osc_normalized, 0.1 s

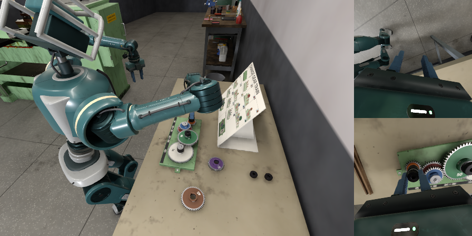R 474 -166 82, 1 1 -100, -74 -67 -1, 28. L 419 292 132, 0 0 -100, 100 0 0, 46. Base. Camera -33 -674 687, 47 59 -66, 77 -64 -3

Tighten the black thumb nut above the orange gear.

[0.003, 0.001, 0.000, 0.000, 0.000, -0.005, 0.09, 0.000, 0.000, 0.000, 0.000, 0.000, 0.000, 0.15, 0.000, 0.000, 0.000]
